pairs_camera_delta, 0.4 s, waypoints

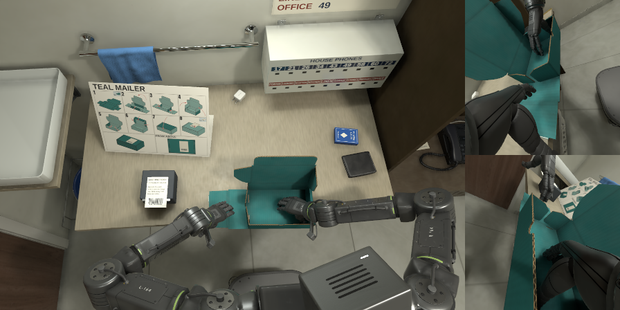R 216 219 1248, 3 40 92, -85 -47 24, 81, tips 13 -11 103, 18 89 104, 4 89 105, -11 90 102, -23 87 86. L -57 245 1200, -15 49 86, -76 50 -42, 81, tips 13 31 89, 18 -110 90, 4 -111 91, -10 -111 88, -26 -105 69. Base. Camera 2052, -1 -39 -92

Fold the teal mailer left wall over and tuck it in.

R: position x=+2 y=+4 z=+7 rotation rx=-1.4 ry=+1.8 rz=-0.6 thumb thumb_x=+0 thumb_y=+0 thumb_z=+0 index index_x=+0 index_y=+0 index_z=+0 middle middle_x=-1 middle_y=-1 middle_z=+2 ring ring_x=+0 ring_y=+0 ring_z=+0 little little_x=+0 little_y=+2 little_z=+0 | L: position x=+8 y=+81 z=-17 rotation rx=+3.8 ry=-4.5 rz=-20.0 thumb thumb_x=+0 thumb_y=-1 thumb_z=+0 index index_x=-1 index_y=+0 index_z=+0 middle middle_x=-1 middle_y=+0 middle_z=+0 ring ring_x=-1 ring_y=+1 ring_z=+0 little little_x=+1 little_y=+0 little_z=+0 | base forward=+0 left=+0 turn_left=+0.0
